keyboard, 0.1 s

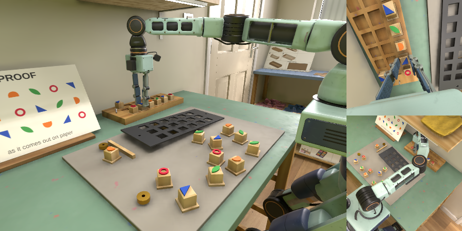R -132 236 794, 0 100 0, 78 0 -63, 33. Base. Camera 301, 0 36 93, 100 0 0

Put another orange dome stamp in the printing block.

> r7 s5
